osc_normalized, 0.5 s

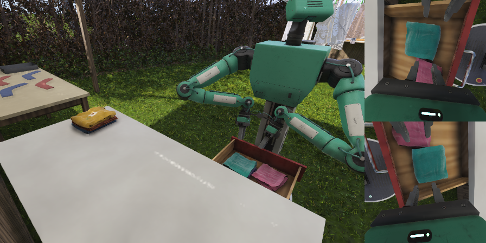R 275 -89 833, 40 19 -90, 91 0 41, 34. L 278 38 834, 41 -19 -89, -91 0 -42, 34. Base. Camera 1227 226 1461, -68 -55 -49, -64 77 3

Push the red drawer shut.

[-0.015, 0.000, 0.005, 0.000, 0.000, 0.000, 0.37, -0.019, -0.002, 0.006, 0.000, 0.000, 0.000, 0.38, -0.694, 0.001, -0.002]
